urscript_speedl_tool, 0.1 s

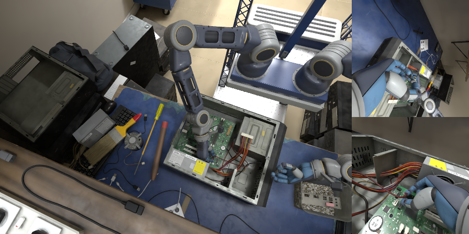R 103 924 153, 52 82 -24, -41 0 -91, 4, tips 12 27 104, 15 49 106, 6 38 53, -8 36 47. L 285 718 76, -94 -11 31, 24 -87 43, 15, tips 14 -20 90, 14 -59 91, 5 -37 63, -8 -34 56. Camera 959, -6 93 36, 100 7 0

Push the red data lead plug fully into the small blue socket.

speedl(in_tool([0.003, -0.002, -0.005, 0.00, 0.00, 0.00]), a=5) # right
rq_move(249) # right
set_thumb([-0.001, -0.046, 0.005]) # right
set_index([-0.001, 0.046, 0.010]) # right
set_middle([0.000, 0.000, 0.000]) # right
set_ring([0.000, 0.000, 0.000]) # right
speedl(in_tool([0.000, 0.000, 0.000, 0.00, 0.00, 0.00]), a=5) # left
rq_move(206) # left
set_thumb([0.000, 0.000, 0.000]) # left
set_index([0.000, 0.000, 0.000]) # left
set_middle([0.000, 0.000, 0.000]) # left
set_ring([0.000, 0.000, 0.000]) # left
